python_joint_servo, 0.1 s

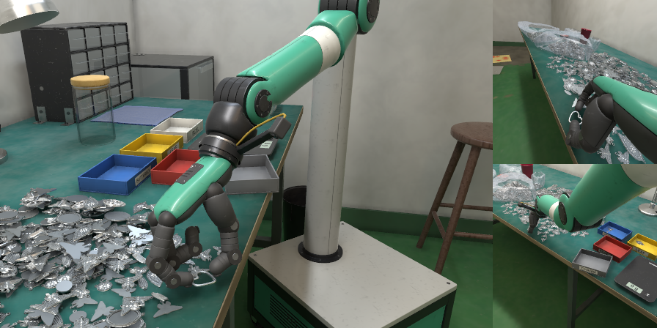R joints 70 38 36 4 -33 25, 393 -725 19, 34 -2 -94, -2 -100 1, 13, tips 25 34 133, 26 80 136, 8 55 82. Camera 833 -940 366, -79 51 -35, 54 84 0
arm.servo_j([1.224, 0.671, 0.637, 0.070, -0.578, 0.437])
arm.gripper.move(0.013)
arm.move_thumb(0.025, 0.034, 0.133)
arm.move_index(0.026, 0.080, 0.136)
arm.move_middle(0.008, 0.055, 0.082)

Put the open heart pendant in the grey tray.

arm.servo_j([1.235, 0.624, 0.763, 0.077, -0.657, 0.427])
arm.gripper.move(0.010)
arm.move_thumb(0.025, 0.036, 0.132)
arm.move_index(0.026, 0.077, 0.134)
arm.move_middle(0.008, 0.056, 0.082)
